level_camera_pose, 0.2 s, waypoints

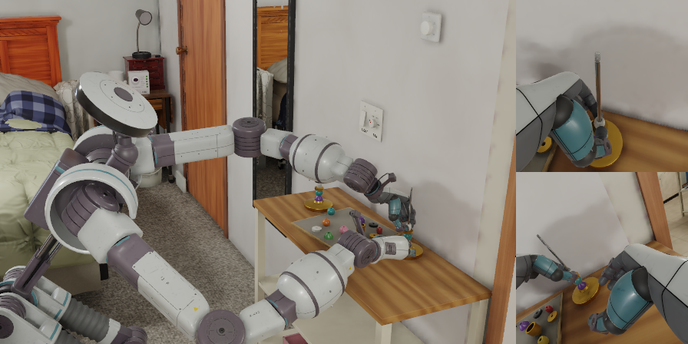R 392 887 1772, 5 50 86, 100 1 -6, 59, tips 22 19 153, 30 98 155, 6 98 154. L 483 885 1897, 38 87 -33, -58 -6 -82, 6, tips 24 -39 134, 26 -76 136, 8 -55 84. Base. Camera 1787, 0 34 94, 100 0 0
R598722693505550586600501494059t500500500i500500500m500500500 L621721724538587467442494418006t500500500i500500500m500500500 B500500500

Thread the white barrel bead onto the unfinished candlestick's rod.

Rm500501500 L621722724538587467443494418007t500501500i500499500
